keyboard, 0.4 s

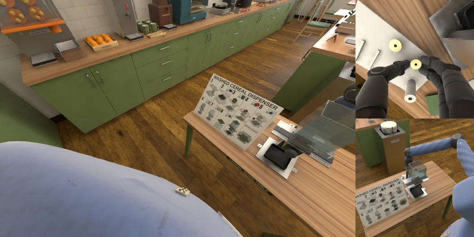R 719 655 368, 0 100 1, -100 0 -3, 21, tips 0 -22 176, 15 21 178, -15 21 178. Base. Camera 685, 0 78 62, 100 1 0

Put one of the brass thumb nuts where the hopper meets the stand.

> x20 thumb 0 15 -8 index 0 -10 -5 middle 0 -11 -5
